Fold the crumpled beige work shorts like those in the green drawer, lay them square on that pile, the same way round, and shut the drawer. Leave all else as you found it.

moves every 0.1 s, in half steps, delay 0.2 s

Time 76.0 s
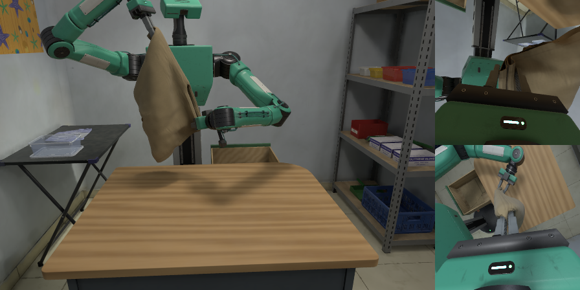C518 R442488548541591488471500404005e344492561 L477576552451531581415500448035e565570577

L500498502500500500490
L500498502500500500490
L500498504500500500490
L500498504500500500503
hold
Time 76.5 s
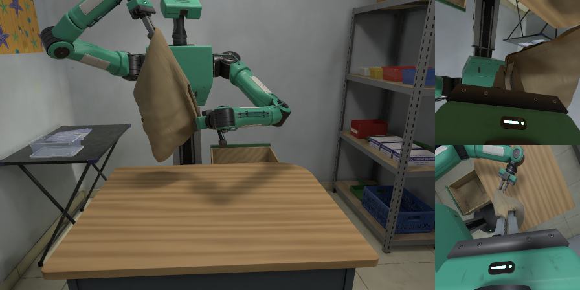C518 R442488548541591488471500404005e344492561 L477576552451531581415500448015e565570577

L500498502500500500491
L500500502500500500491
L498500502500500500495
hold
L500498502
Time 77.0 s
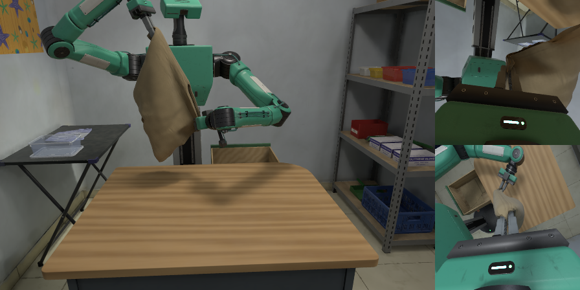C518 R442488548540591488471500404005e344492561 L477576552450531581415500448005e565570577

hold
hold
hold
hold
hold
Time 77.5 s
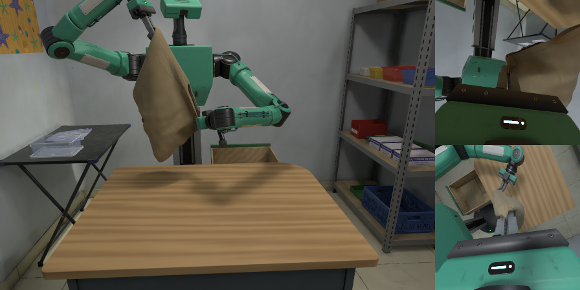C518 R442488548540591488471500404005e344492561 L477576552450531581415500448004e565570577

hold
hold
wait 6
R499500506500500500500 L510496501498498496500
R497504508500500502500 L520496500495496493500
R497506510 L526494499493496491500
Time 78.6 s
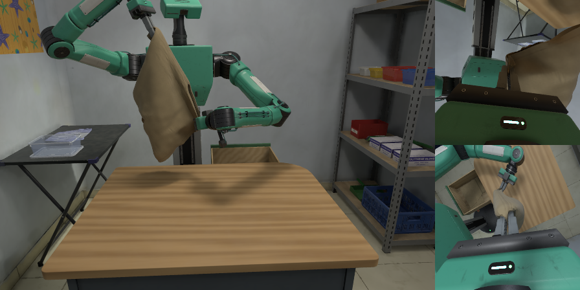C518 R441488548540591488471500404005e344492561 L478576552450532581415501448004e565569578

R498506512500500504500 L530494498493496491500
R498508512502500504500 L532494498493494491500e527476507
R498510512502500504500 L534492498491492489500
R498510512500500504500 L536492496491492489500
R496512513501500506500 L538492495490492487500
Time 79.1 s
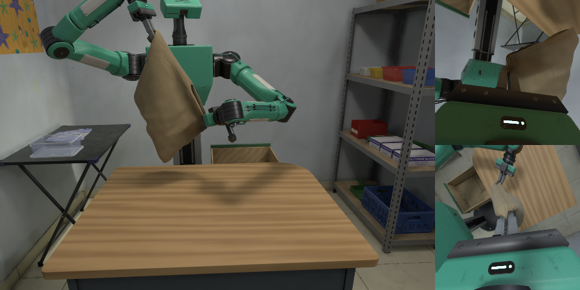C518 R441491550537592489471501404005e344492561 L486575551449542576418504443004e573564580

R496514515503500506500 L540490497490492487500
R498516514503500506500 L540488497490492487500
R498516514501500506500 L542488495490492485500
R498518516501500506500 L544486495488492485500
R498520516503502506500 L546484494488490483500
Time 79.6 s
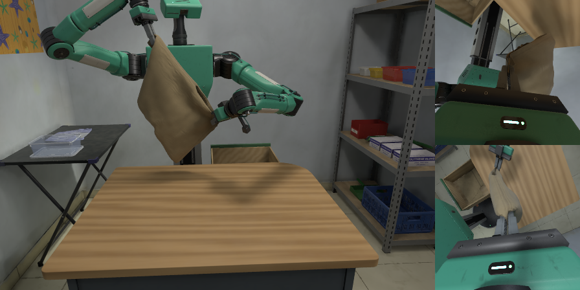C518 R440495553532594490470500405005e344492561 L497573549450554568423508436004e581559584

R498522516503502506500 L546484494488490483500
R498522516503500506500 L546482494488490483500e530466516
R500524516503500506500 L544482495488490483500e532454516
R500526516503500506500 L546480494486490484500e534446518
R500526518503500508500 L548478494486490484500e531456520
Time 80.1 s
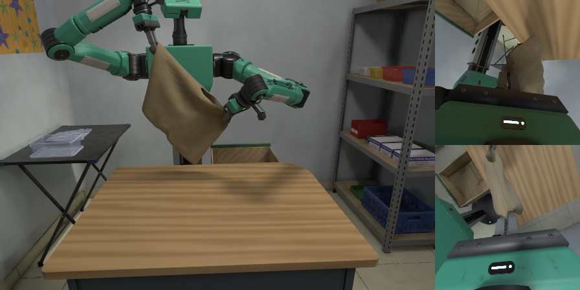C518 R440502556527596492469501405005e344494560 L509569547453569556431511429004e589549589

R500528518501500508500 L546476494486488482500e525466519
R502528516501500506500 L546476494488488481500
R504530516503502506500 L544476495488490481500
R504530516503502506500e509504495 L542476495488490483500
R506532515503500508500e509506493 L542474495486488484500
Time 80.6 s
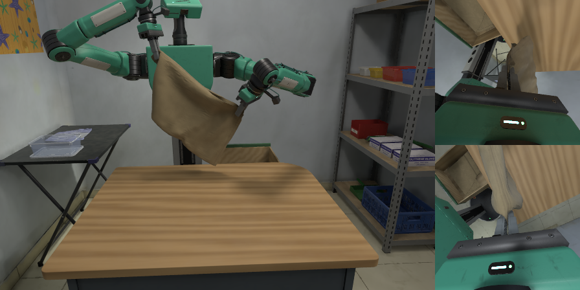C518 R441510560520598494468500405005e346495558 L522563545461582542440512421004e597540594

R506532517503500506500e511508493 L542474495486488482500
R506532517503500506500e513508492 L540472497486490482500
R506532515501500506500 L536472496488490483500e514464514
R508532513501500506500 L536472496488490483500e514460516
R510530513503502506500 L534472496488490483500e512466515
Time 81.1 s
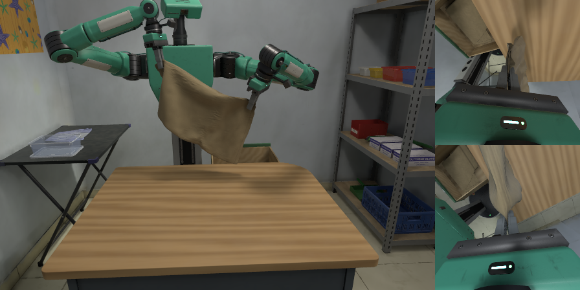C518 R443520564514599496467500406005e349496557 L533557543471592528450511414004e601532600

R510530515503502506500 L532472498488490483500
R510532515503500506500 L530474498488490485500
R510530513501500506500 L528472497488490485500
R509528511501500506500 L526474497488490485500e507476511
R509526511500500504500 L522474499490492487500e507470509
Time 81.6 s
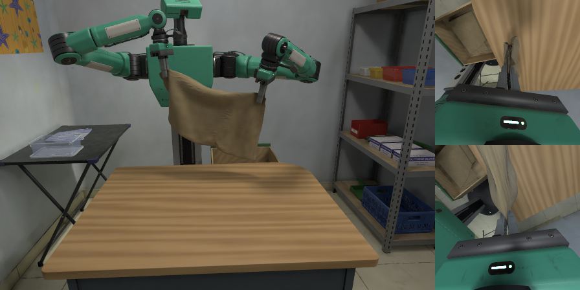C518 R447529567508600498466500406005e354498554 L542550541483597515460507409004e604526604

R509526511502500504500 L522474499490492487500e505476509
R509524509502502504500 L520476500490492487500e503484506
R511524509500502504500 L518478498491492489500
R509522509500500504500 L514478500493494491500
R509520509500500504500 L514480500493494491500e500486502
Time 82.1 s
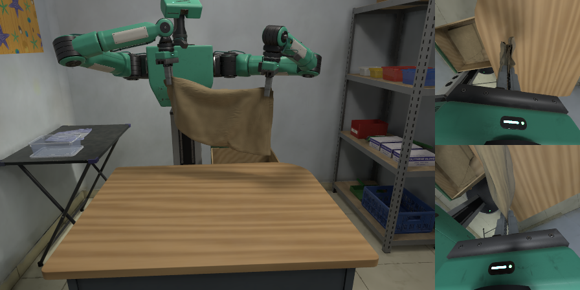C518 R450536568503600499465500406005e359500551 L548545540493600505467503406004e606520607

R507518507 L512482501493494491500e500478504
R505516507502500502500 L510484501493494491500e500480504
R503508506 L504488501
hold
hold
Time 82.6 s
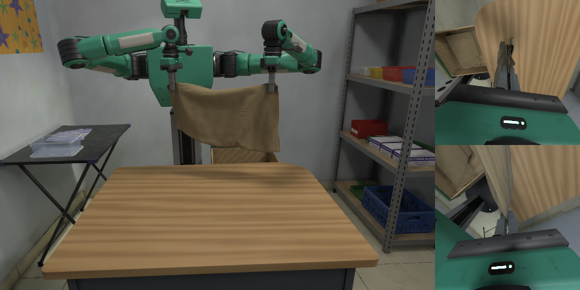C518 R453541570500600500465501406005e363502550 L552541540500600500471500404004e606516608

hold
hold
hold
hold
hold
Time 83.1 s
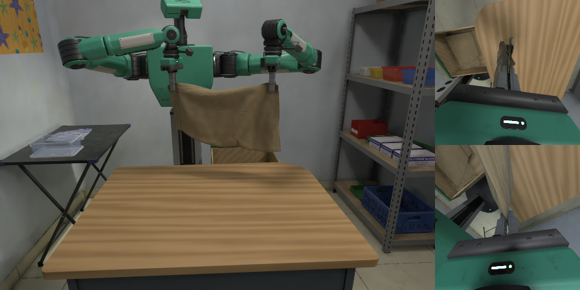C518 R453541570501600500465501406005e363502550 L552541540500600500471500404004e606516608

hold
hold
hold
R496498502
hold
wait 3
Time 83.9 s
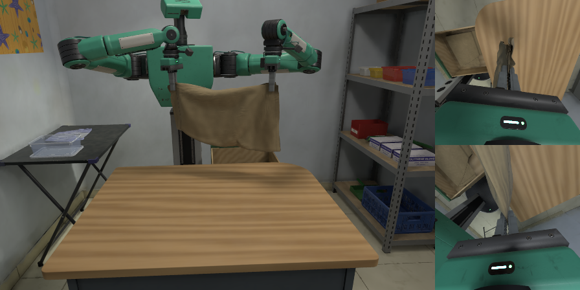C518 R453541570501600500465501406005e363502550 L552541540500600500471500404004e606516608

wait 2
R498508500497500494500 L496482502496500502500
R498520500497500490500 L494468501494500503500
R496528500496500484500 L492456499492500503500
R498532498494500483500 L488450499491500505500
R501536496494500481500 L486444500487500506500
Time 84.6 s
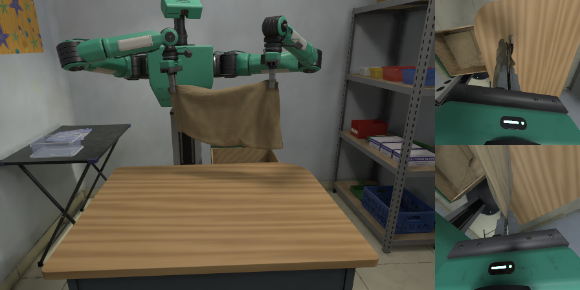C518 R453545569507600498465501407005e360506550 L551536539498600497471496404004e606515608

R505538495493498479500 L486440500487500506500
R507542495493498477500e463544511 L482438500487500508500
R509544493493500475500 L476434501485500508500
R511544491493500473500 L472434501485500508500
R515544490493500473500 L468434502485500508500e493478491
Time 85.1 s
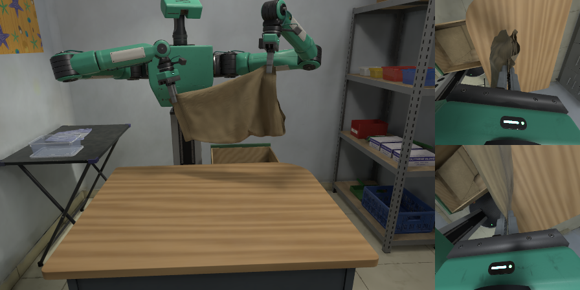C518 R455556567526596492465502406005e351517552 L547521539492599485472483406004e605511608

R519542490493500475500 L466436504485500508500e491476489
R523538489493500475500 L465436506485500508500e491476489
R525536491493500477500 L465440506485500508500
R523532489493500477500 L464446504487500506500
R523530489493500479500 L465452506489500505500
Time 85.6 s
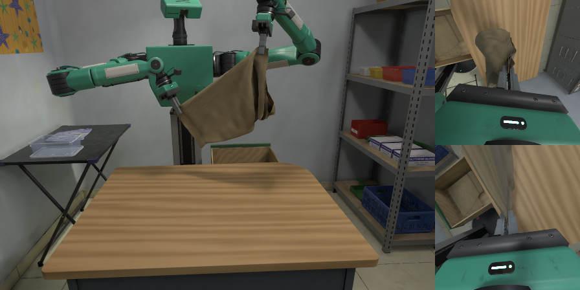C518 R461567563548587486466503406005e344532556 L538505539486595471473469409004e603505605

R521526489496500480500 L467456506489500505500
R519522492496500484500 L470462506491500505500
R515518494497500488500 L476468505493500505500
R508512499 L484480504495500505500
hold
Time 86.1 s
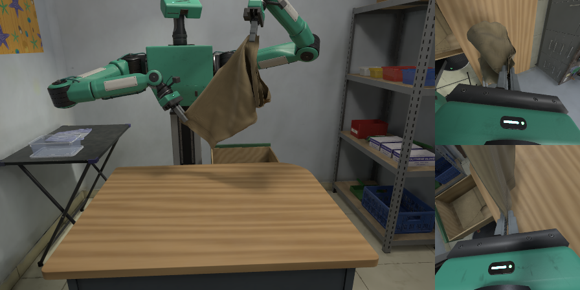C518 R467573560561577482467504406005e342543559 L531495540482591463475460412004e601501602

L500494504
hold
hold
hold
hold
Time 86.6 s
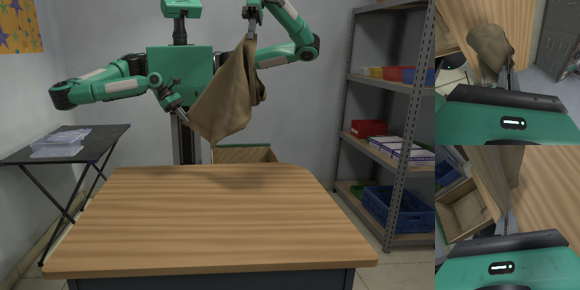C518 R468574560562576482467504406005e342544559 L530494540481591462475458413004e600501602

hold
hold
hold
hold
hold
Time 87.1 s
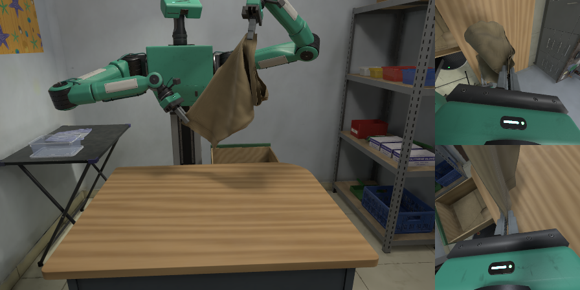C518 R468574560562576482467504406005e342544559 L530494540481591462475458413004e600501602

hold
hold
hold
hold
hold
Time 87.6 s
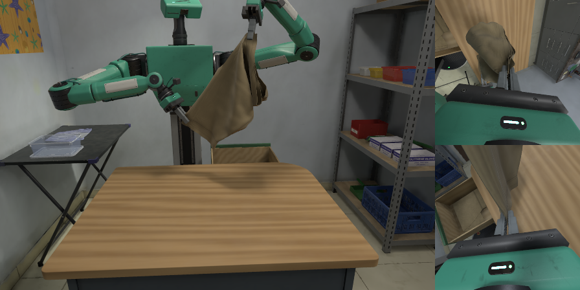C518 R468574560562576482467504406005e342544559 L530494540481591462475458413004e600501602

hold
hold
hold
hold
hold
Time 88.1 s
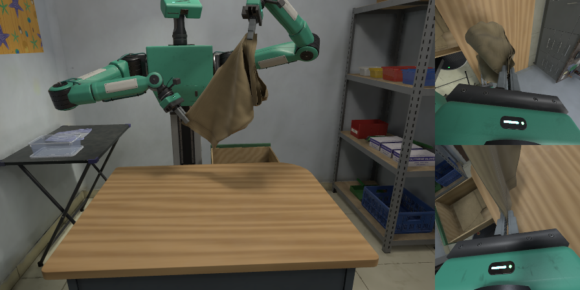C518 R468574560562576482467504406005e342544559 L530494540481591462475458413004e600501602

hold
R493500507502500504500 L509504505502500500500
R488498514503500508500 L517514508504498498500
R486498518503500512500 L524522511506498497500
R484498520504500514500 L526526511506500497500
R485496522504500514500 L528530513508500497500
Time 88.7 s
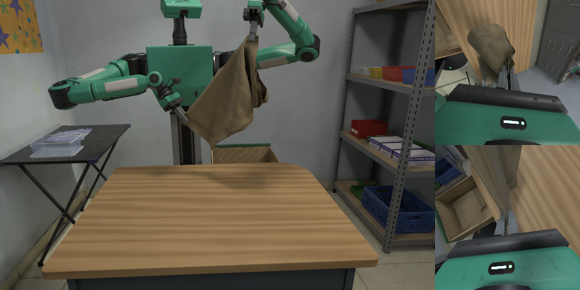C518 R466573562559579482467504406005e343542558 L532498541483592464475461412004e602503604

R483494526504498514500 L528534513508500497500
R483492528506498515500 L530538514508500497500
R481490529506500517500 L530542516509500495500
R483488528504500518500 L532546516509500495500e516516530
R484488530504498518500 L532548516509500495500
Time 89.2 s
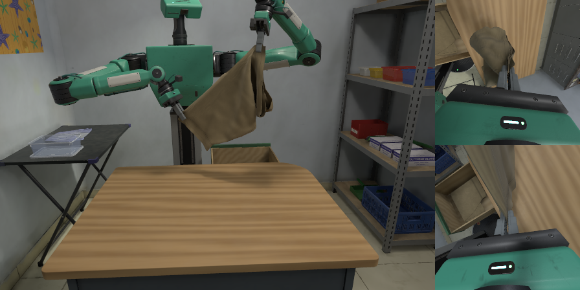C518 R463572568549586486466504406005e346536555 L540508544486595471473468409004e606508610

R484486530504498518500 L532550518509500495500
R486484530504498518500 L531554520511500495500
R488484530506500517500 L529556521511500495500
R488482530506500519500 L527554521511500495500
R490480530506498519500 L525554521509498495500
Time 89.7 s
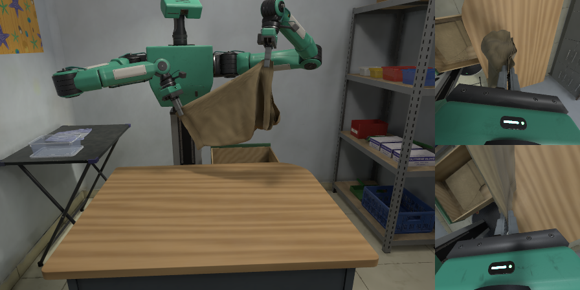C518 R459568576535593490467502406005e353529551 L549523548490597480472478407004e610513618

R492480529504498518500 L523556521509500495500
R493480527504500516500 L521556520509500495500
R495480527504498516500 L519554520511500495500
R497480525504498516500 L517552520509500495500
R499482522504498516500 L515548520509500495500
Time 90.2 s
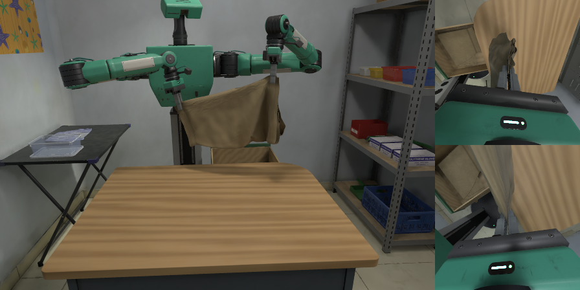C518 R458563583519598494467501406005e364520547 L555538553495599489471488405004e613518626

R499482522504500514500 L512546519508500497500
R499482522504500514500 L510544517508500497500
R500484518503498512500 L508540517507500495500
R502486516503498510500 L506536517507500495500
R502486514503500510500 L504530514506500497500
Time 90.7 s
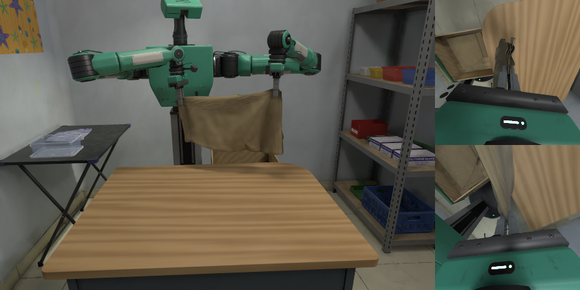C518 R458559588506600498468500405005e374514546 L559551558498600497471496404004e614521631

R499488512503500508500 L503524512504500498500
R499492510 L501514508
hold
hold
R498498500500500500500
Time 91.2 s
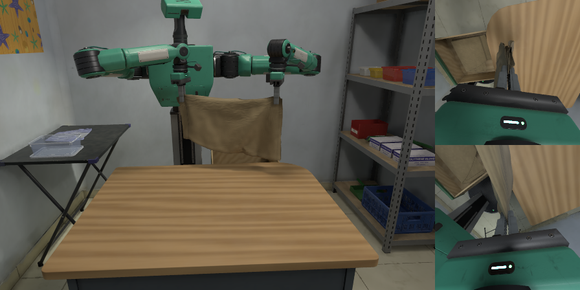C518 R459557590501600500468500405005e378511545 L560557560500600500471500404004e614522633

hold
R498498502
hold
R497500504
hold
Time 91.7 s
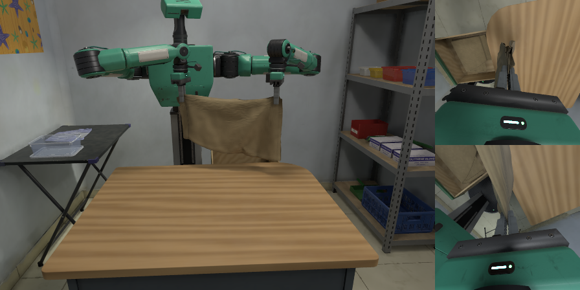C518 R459557590500600500468500405005e378511545 L560557560500600500471500404004e614522633

L498496502
hold
L498496502
hold
hold
hold
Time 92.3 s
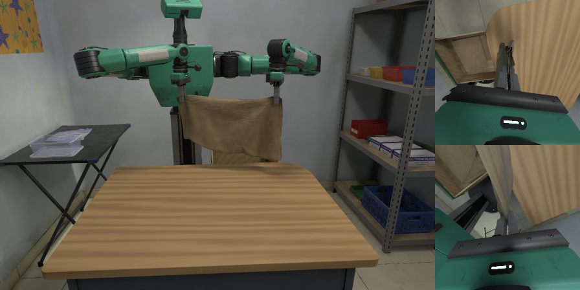C518 R459557590500600500468500405005e378511545 L560557560500600500471500404004e614522633

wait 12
Re504526498
Re510546497 Le501496496
Re512552497
R493508493500500500500e492530499 L495506493502500500500
R490520483502502500500e476516503 L492518481504500500500
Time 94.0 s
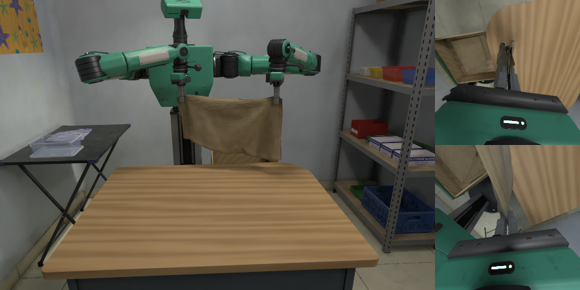C518 R459557590500600500468501405005e380519544 L560557559500600499471499404004e614521633

R489526473504506500500e466516504 L488526471504500498500
R488530469504506498500 L488528469504500498500
R486532467504506498500 L490530467504500498500
R486534465504506498500 L490532465504500498500
R485536464506506499500 L487536461504500498500
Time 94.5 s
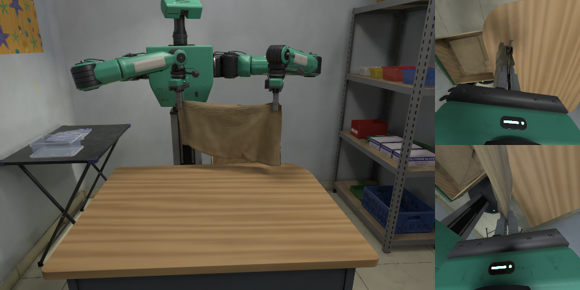C518 R457565583501600504464504407005e372525546 L558565552501600504471504404004e612523624

R485538462506508499500 L487538459506500497500e484506450
R485540458506508497500 L487540457506500497500
R484544456506508497500 L486540455506500497500
R484544456506508497500 L484542456506500497500
R484546456506508499500 L486544453506500497500
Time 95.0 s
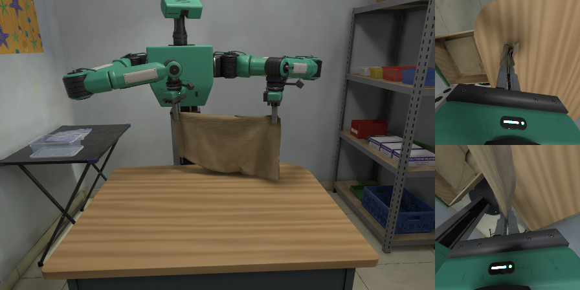C518 R453576571503600509458510410005e361533549 L555576540503600509471509405004e608526611

R484546454506510499500 L484546452506500497500
R482548452506510499500 L484546450506500497500
R482548450506510499500 L482546450506500497500
R482550450506510499500 L482548452506500497500
R482550452506508499500 L484548450506500497500
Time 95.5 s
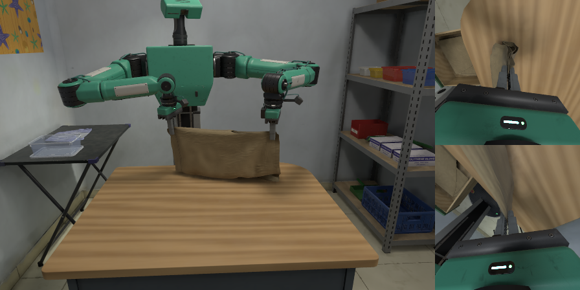C518 R449589558504599515450515415005e354541553 L551589527505599515471516406004e599531597

R482548452506508499500 L484548450506500497500
R484548450508510499500 L482548450506500497500
R484548450508510499500 L482546452506500497500e449514446
R484548452506510499500 L484546452506500497500e447514450
R484546454506510499500 L484544452504500498500
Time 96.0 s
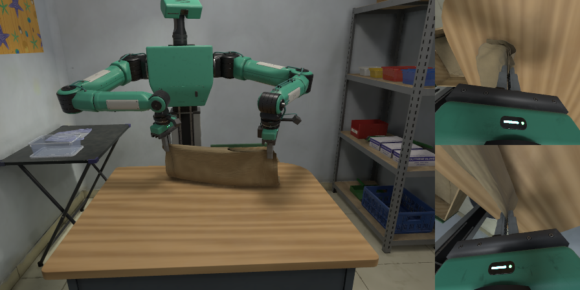C518 R445603544506597522444521420005e352547555 L547603513506597522472523407004e588537583

R484544454506508499500 L484544454506500497500
R484544456506508499500 L484542456506500497500
R487542457506508499500 L485540458504500498500
R487540459506508501500 L487540459504500498500
R487536461504508501500 L487538461504500498500
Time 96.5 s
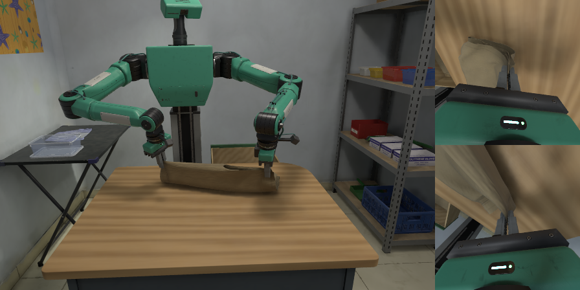C518 R441616531508596527438526426005e353553556 L543615500508596527472528408004e572543571

R487534463504508500500 L487536461504500498500
R490532465504508500500 L488532465504500498500
R490532467504506501500 L490530469504500498500
R490528471504506501500 L490528471504500498500
R491524477504508501500e521492489 L491526475504500500500
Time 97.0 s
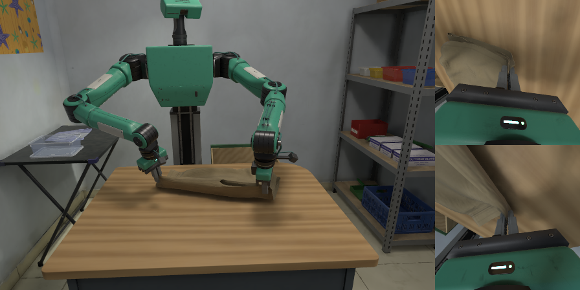C518 R438626521509595531433529431005e357556556 L540625490509595531473533409004e553548561

R492514485e517484488 L492514485
Re509490493 L498502498500500498500
hold
L503496508
hold
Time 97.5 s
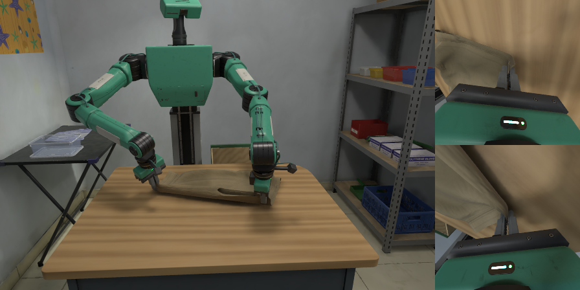C518 R437629517510594533431530434005e359555554 L539629486510594533473535410004e538550557

hold
hold
hold
R500500502500502500530 L501496506500500500531
hold
hold
